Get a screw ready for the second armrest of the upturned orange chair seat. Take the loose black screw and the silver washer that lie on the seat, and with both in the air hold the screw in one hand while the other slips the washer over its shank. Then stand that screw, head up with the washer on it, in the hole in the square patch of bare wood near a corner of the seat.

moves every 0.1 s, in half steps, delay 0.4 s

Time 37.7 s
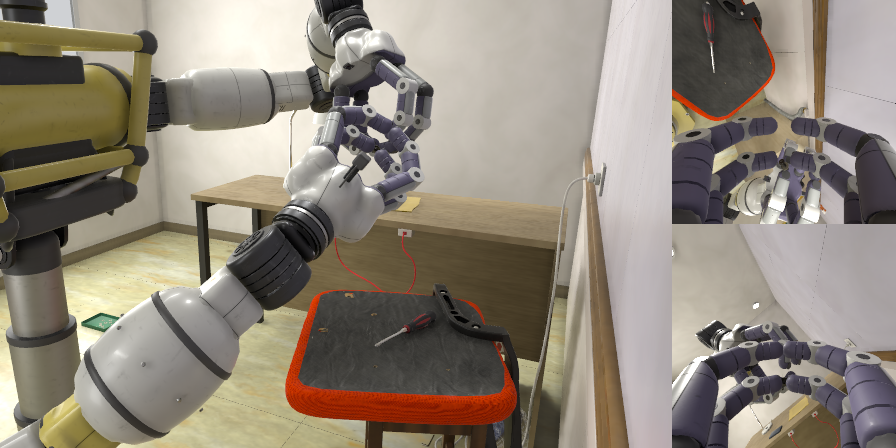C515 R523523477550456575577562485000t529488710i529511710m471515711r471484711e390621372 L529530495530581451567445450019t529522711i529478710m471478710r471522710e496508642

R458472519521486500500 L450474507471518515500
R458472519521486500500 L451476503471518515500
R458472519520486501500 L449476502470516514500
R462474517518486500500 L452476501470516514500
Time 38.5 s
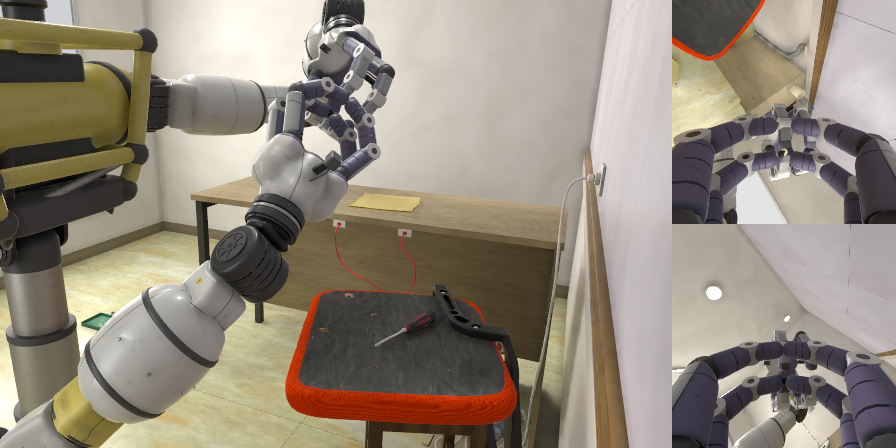C515 R504510483537436567575563519000t529488710i529511710m471515711r471484711e382631395 L505516496499557418566439457019t529522711i529478710m471478710r471522710e480521666

L500500500499502502500
L501502498
hold
hold
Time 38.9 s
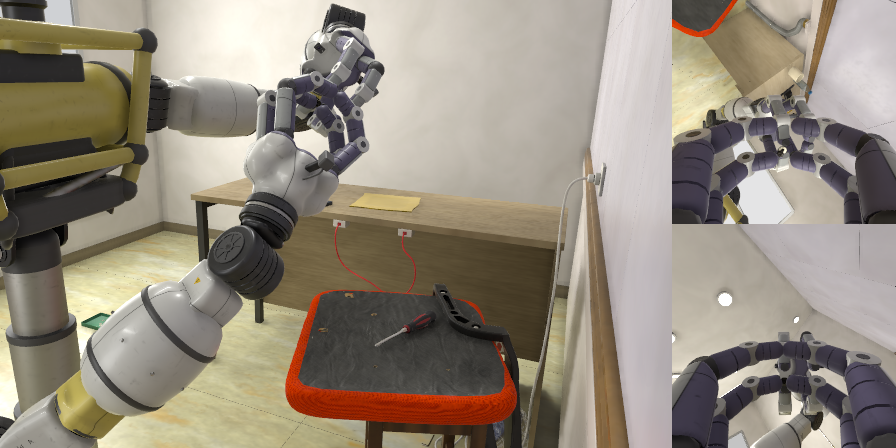C515 R499507485534431565574562527000t529488710i529511710m471515711r471484711e379633402 L500513496493549413567437459019t529522711i529478710m471478710r471522710e475525670

L500502500t500496500i500503500m500503500r500497500
L499504502t500498499i500502499m500502499r500498499
L496504502t500495498i500507497m500507497r500493497
L497504500t500499500i500501500m500502500r500498500
L500504497t500496499i500505498m500506498r500494498
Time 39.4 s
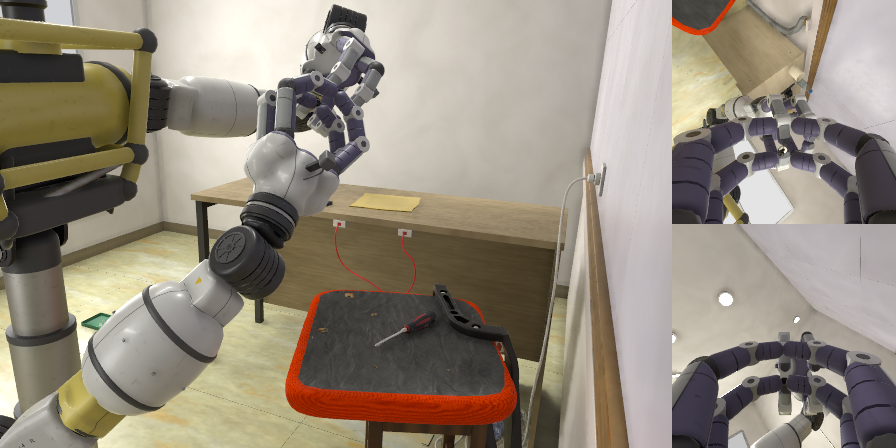C515 R500507485533431565574562527000t529488710i529511710m471515711r471484711e379633403 L500514496492548413567438459019t529522711i529478710m471478710r471522710e475525670

L500502494t500501501i500500501m500500501r500500501
L500502494t500497498i500505498m500505498r500495498
L498502493t500501500i500499501m500500501r500500501
L499502492t500501501i500499502m500498502r500502502
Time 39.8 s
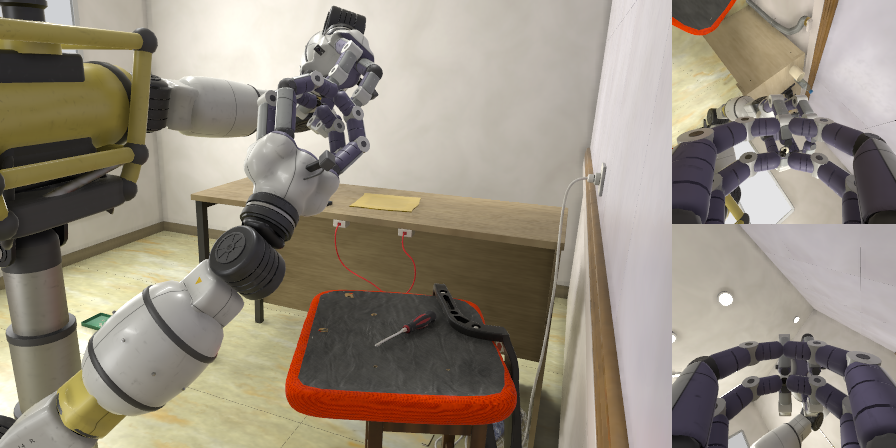C515 R500507485533431565574562527000t529488710i529511710m471515711r471484711e379633403 L500514496492548413567438459010t529518709i529483708m471483709r471518709e475526670

L501502493
hold
hold
hold
